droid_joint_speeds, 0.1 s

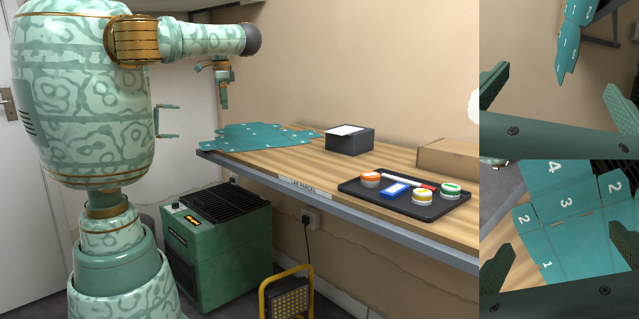R joints 95 8 -91 80 123 -108 142, 488 8 179, 0 -1 -100, 58 82 -1, 110. L joints -20 25 6 116 106 -29 23, 428 260 88, 86 -49 -13, -12 5 -99, 110. Torso joints 348. Base. Camera -337 -1040 396, 61 73 -31, 75 -66 -5

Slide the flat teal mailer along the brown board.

[-0.01, 0.00, 0.00, 0.00, -0.01, 0.01, -0.01, 0.00, 0.17, -0.37, 0.00, 0.07, -0.02, -0.41, 0.04, 0.00, 0.003, 0.000, 0.000, 0.00]
